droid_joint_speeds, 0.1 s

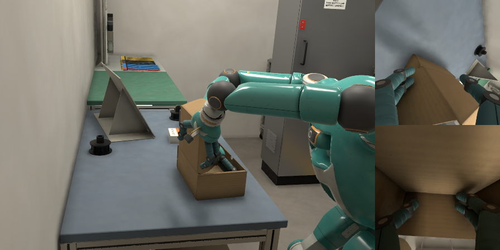R joints 112 49 -91 94 -46 35 24, 491 89 30, -14 75 -65, -96 -26 -10, 71, tips 0 -45 145, 12 44 146, -12 42 146. L joints 132 79 -99 97 -50 52 -11, 579 142 169, 19 -56 -81, 65 -55 53, 89, tips 0 53 146, 12 -52 147, -12 -55 147. Torso joints 371. Base. Camera 696 1137 566, -9 -95 -31, -100 8 5

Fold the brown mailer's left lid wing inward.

[0.00, 0.00, 0.00, 0.00, 0.00, 0.00, 0.00, 0.41, 0.000, 0.000, 0.000, 0.000, 0.000, 0.000, 0.000, 0.000, 0.000, -0.01, 0.07, -0.03, 0.12, 0.15, -0.16, 0.58, 0.27, 0.000, 0.000, 0.000, 0.000, 0.000, 0.000, 0.000, 0.000, 0.000, 0.000, 0.000, 0.000, 0.00]
